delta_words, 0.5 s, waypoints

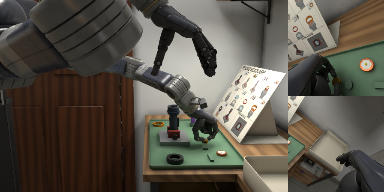R 82 56 581, 0 100 0, 100 0 -1, 96, tips 15 -12 123, 21 106 124, 4 106 125, -13 107 122, -28 104 102. L 218 348 908, 0 100 0, -89 0 -45, 7, tips 18 -31 107, 18 -62 108, 6 -44 65, -10 -41 58, -21 -40 53. Base. Camera 372, 0 19 98, 100 2 0

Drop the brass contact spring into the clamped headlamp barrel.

R right 0 tipaway 0 L left 35 up 95 away 27 cw 5 close 7t500498498i500505498m500500499r499499499l500499499
